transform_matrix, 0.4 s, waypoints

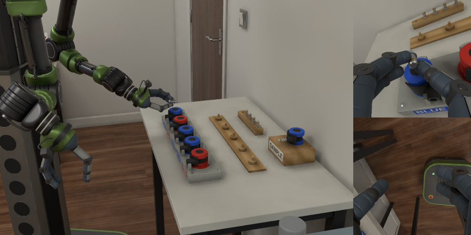R 247 -450 973, 14 1 -99, -99 -9 -14, 62, tips 0 -40 146, 12 39 147, -12 39 146. L 405 181 950, 85 43 -31, 26 -84 -47, 8, tips 0 11 146, 12 -10 147, -12 -18 147. Base. Camera 649 -1299 1510, -13 91 -39, 99 13 -3
right matrix: 0.089 -0.986 0.139 0.247 -0.996 -0.088 0.011 -0.450 0.001 -0.139 -0.990 0.973; gripper: 0.062; thumb: 0.000 -0.040 0.146; index: 0.012 0.039 0.147; middle: -0.012 0.039 0.146
left matrix: 0.461 0.256 0.850 0.405 -0.323 -0.843 0.429 0.181 0.826 -0.473 -0.306 0.950; gripper: 0.008; thumb: 0.000 0.011 0.146; index: 0.012 -0.010 0.147; middle: -0.012 -0.018 0.147
base: 0.000 0.000 0.000

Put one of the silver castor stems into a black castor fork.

right matrix: 0.089 -0.986 0.138 0.247 -0.996 -0.088 0.011 -0.450 0.001 -0.138 -0.990 0.974; index: 0.012 0.040 0.147
left matrix: 0.279 0.177 0.944 0.338 -0.592 -0.742 0.314 0.155 0.756 -0.646 -0.102 0.922; gripper: 0.000; thumb: 0.000 0.006 0.144; index: 0.012 -0.002 0.143; middle: -0.012 -0.017 0.147
